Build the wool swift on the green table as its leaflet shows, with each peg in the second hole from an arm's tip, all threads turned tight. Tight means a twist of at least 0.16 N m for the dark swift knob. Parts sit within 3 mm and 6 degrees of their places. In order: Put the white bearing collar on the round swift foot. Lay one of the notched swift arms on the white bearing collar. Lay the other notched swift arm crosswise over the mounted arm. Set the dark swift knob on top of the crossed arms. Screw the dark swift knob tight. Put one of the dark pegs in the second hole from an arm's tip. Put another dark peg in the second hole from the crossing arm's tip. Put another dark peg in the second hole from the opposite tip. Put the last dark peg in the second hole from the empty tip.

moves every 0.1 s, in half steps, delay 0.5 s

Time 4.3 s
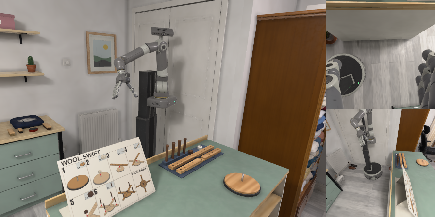C515 R428582653525589461422494437152t500408676i530590678m500590678r470590678e491484725

hold
B500500498
B500500495
B500500489
B500500483
B500500477
B500500472
B500500468
R498500501 B500500463
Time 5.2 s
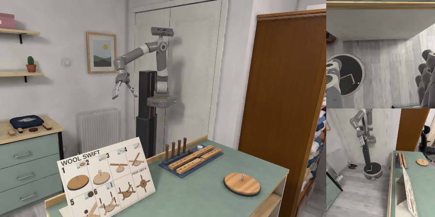C515 R427582654524589460421494439152t500408676i530590678m500590678r470590678e491484725

B500500457
B500500452
B500500448
B500500445
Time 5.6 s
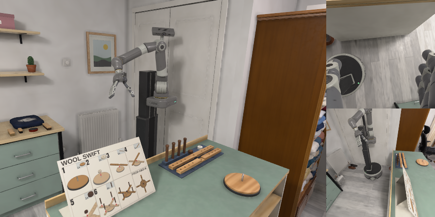C515 R418582659520589458416494446152t500408676i530590678m500590678r470590678e488484724

R501500502 B500500441
B500500436
B500500433
B500500430
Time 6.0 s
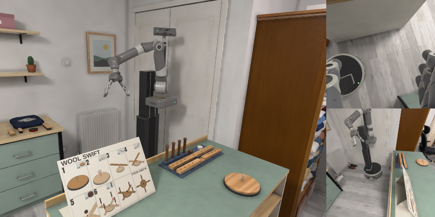C515 R404582670514589456409494458152t500408676i530590678m500590678r470590678e483484724

B500500427
B500500424
B500500423
B500500421
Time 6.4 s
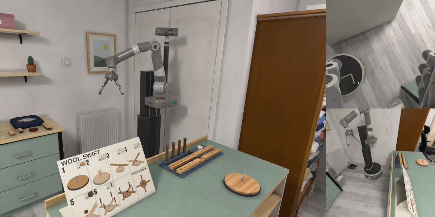C515 R389582688505589454403494477152t500408676i530590678m500590678r470590678e476484725

B500500419
B500500418
B500500417
B500500417
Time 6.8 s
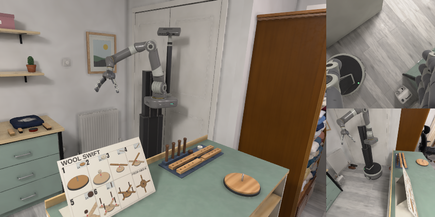C515 R375582712494589454400494500152t500408676i530590678m500590678r470590678e469484728

B500500416
B500500416
B500500418
B500500418
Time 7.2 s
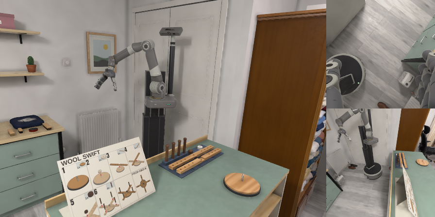C515 R367582741483589457403494525152t500408676i530590678m500590678r470590678e462484733

B500500420
B500500421
B500500424
B500500426
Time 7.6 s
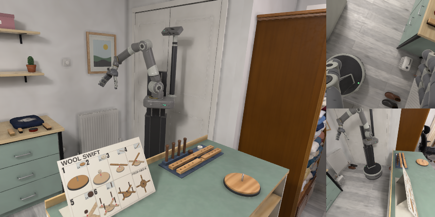C515 R366582772472589463413494550152t500408676i530590678m500590678r470590678e456484740

B500500429
B500500432
B500500435
B500500439
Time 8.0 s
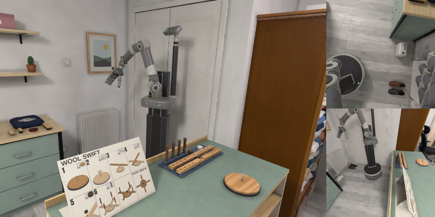C515 R374582801464589471428494569152t500408676i530590678m500590678r470590678e453484747

B500500443
B500500447
B500500452
B500500456
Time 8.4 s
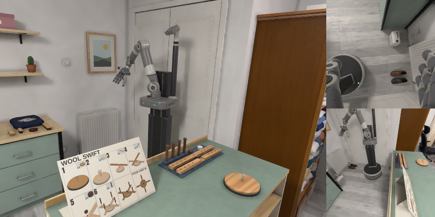C515 R385582823459589479445494583152t500408676i530590678m500590678r470590678e451484754

B500500461
B500500466
B500500471
B500500476
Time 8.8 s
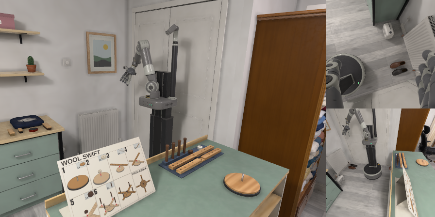C515 R396582837456589485458494590152t500408676i530590678m500590678r470590678e451484759

R498500499 B500500482
B500500487
B500500492
B501500498
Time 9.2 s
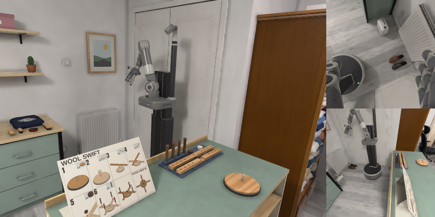C515 R407582848454589491469494595152t500408676i530590678m500590678r470590678e451484763

B503500506
B508500514
B514500522
R497500497 B519501529
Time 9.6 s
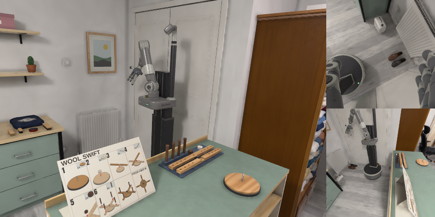C515 R411582851454589493474494596152t500408676i530590678m500590678r470590678e452484765

B524501537
B528501543
B532501549
R498498499 B536502556
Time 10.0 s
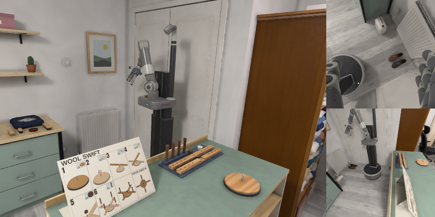C515 R405582846454588491470494595152t500408676i530590678m500590678r470590678e449484761

B540502562
R499500496 B544503566
B547503570
B548503573
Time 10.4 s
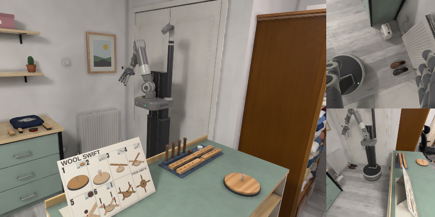C515 R385582827456589485458494590152t500408676i530590678m500590678r470590678e440484748

B550504576
B551504579
B552504579
B553504579
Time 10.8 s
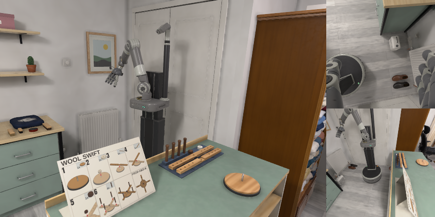C515 R358582791460589477440494580152t500408676i530590678m500590678r470590678e429484725

B553504579
B551504578
B549504576
B548504572
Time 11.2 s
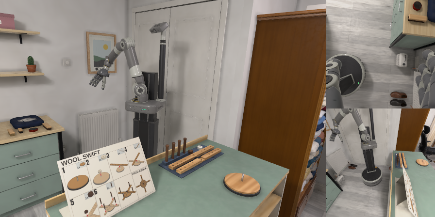C515 R338582742467589468422494563152t500408676i530590678m500590678r470590678e422484697

B546504568
B543503564
B539503558
B535503554
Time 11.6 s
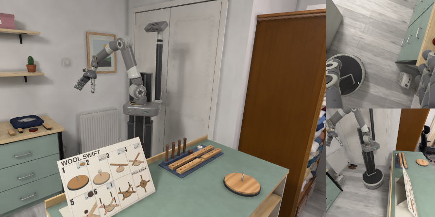C515 R330582690476589461409494542152t500408676i530590678m500590678r470590678e423484667

B532502547
B528502539
B523502534
B517501526
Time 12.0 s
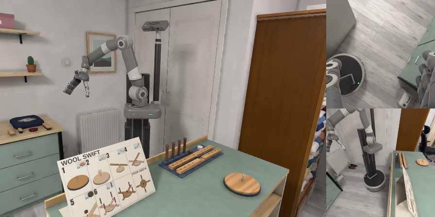C515 R334582646484589457403494522152t500408676i530590678m500590678r470590678e430484642

R499500504 B512501518
B508501512
R499500502
hold
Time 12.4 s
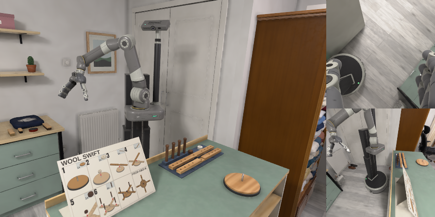C515 R341582618490589455401494509152t500408676i530590678m500590678r470590678e436484627

hold
hold
hold
hold
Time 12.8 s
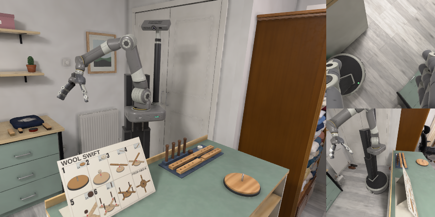C515 R344582611492589455400494505152t500408676i530590678m500590678r470590678e438484623

hold
B500500500
Ri500503499r500503499
Ri500513494r500513494
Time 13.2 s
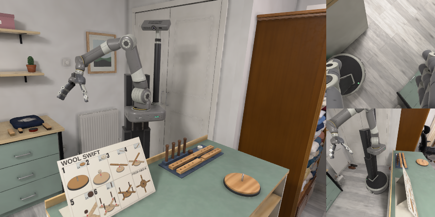C515 R344582611492589454400494505152t500408676i530590678m500590678r470590678e438484623

Ri500520490r500520490
Ri500528482r500528482
Ri500522485r500522485
Ri500515489r500515489
Ri500507494r500507494
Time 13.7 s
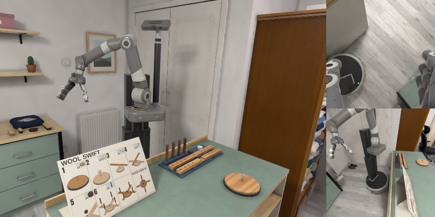C515 R344582611492589454400494505152t500408676i530592678m500590678r470592678e438484623

hold
Ri500502498r500502498
Ri500504496r500504496 B500500505
B501500517
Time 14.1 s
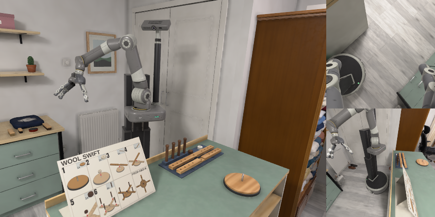C515 R344582611492589454400494505152t500407676i530620661m500590678r470620661e438484623

B502500532
R501500498 B502500546
R501500498 B502500557
B503500564
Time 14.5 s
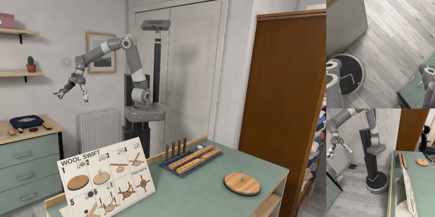C515 R344582611492589454400494505152t500407676i530622660m500590678r470622660e439484623

R501500498 B503500567
R501500498 B503500565
B503500560
B502500551
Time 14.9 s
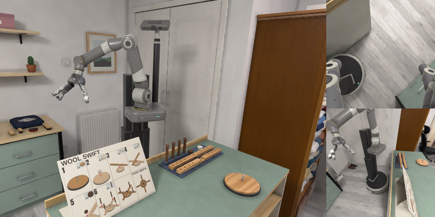C515 R349582598497589454400494494152t500407676i530622659m500590678r470622659e443484620

B501500538
B501500523
R499500502
R499500502
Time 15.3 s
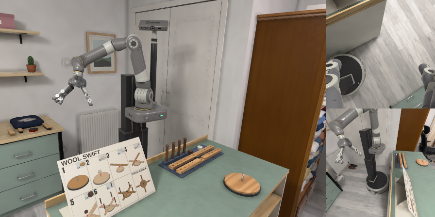C515 R363582576507589454404494474152t500407676i530622659m500590678r470622659e451484617

hold
hold
hold
R507498490t500502500i500503497m500499500r500503497
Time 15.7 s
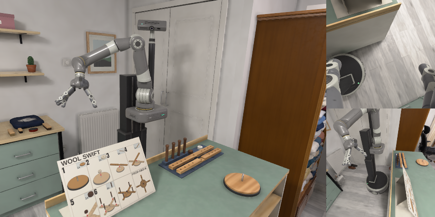C515 R372582566511589455407494464152t500407676i530622659m500590678r470622659e454484616

R516496477t500510500m500490500
R527494459498502499500t500512500m500488500
R538494445495502497500t500511499i500503497m500489499r500503497
R549492433496502499500t500509499m500490499
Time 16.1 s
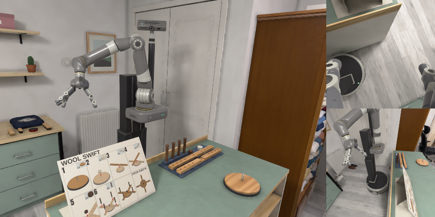C515 R371582567511589455407494464152t500407676i530622659m500590678r470622659e453484616

R559492424496502499500t500507500m500489500
R569494421495500497500t500506500m500488500
R574494424493498498500t500506500m500488500
R577494427493498498500t500507500m500488500
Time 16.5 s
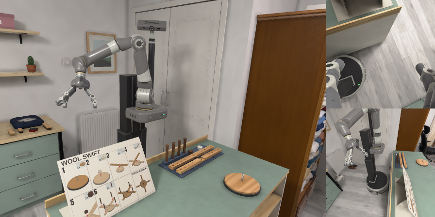C515 R376581560512588454406494465138t500417677i530621660m500579679r470621660e456483618

R580496433493498498500t500508500m500488500
R583496436493498498500t500508499m500488500
R584498440495496497500t500509499m500488500
R587498443495496497500t500509500m500488500
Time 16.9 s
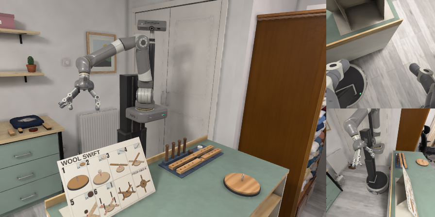C515 R390580543513586451406494466117t500426676i530621661m500566678r470621661e460482624

R591498448493496498500t500509500m500489500
R595498453493494498500t500510500m500495500
R596498457495494497500t500510500m500496500
R597500461495494497500t500510500
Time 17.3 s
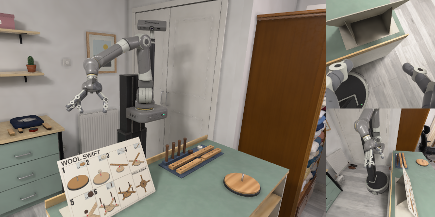C515 R408579528515584448407494465094t500434676i530621661m500552678r470621661e461481628

R598500465495494497500t500512500
R600500471495494497500t500502500m500496500
R601500475495492497500t500508499i500501499m500485497r500502499
R602502478493490496500t500505500i500504496m500500499r500504496
